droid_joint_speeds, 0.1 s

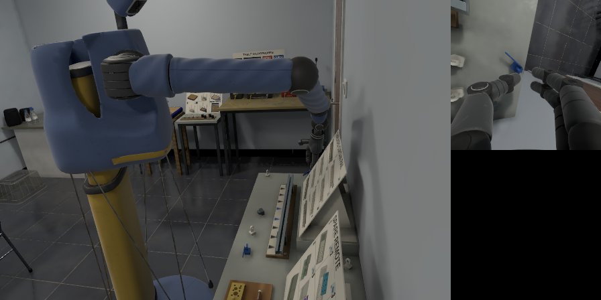R joints 87 11 -118 78 -40 11 81, 834 149 79, 0 39 -92, 19 91 38, 20, tips 0 -22 176, 15 21 178, -15 21 178. Torso joints 833. Base. Camera 311 -1347 798, 6 93 -37, 99 -10 -10

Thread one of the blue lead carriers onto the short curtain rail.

[-0.05, -0.01, -0.01, -0.05, 0.02, -0.01, -0.04, 0.87, 0.000, 0.000, 0.000, 0.000, 0.000, 0.000, 0.000, 0.000, 0.000, 0.001, 0.000, 0.000, 0.00]
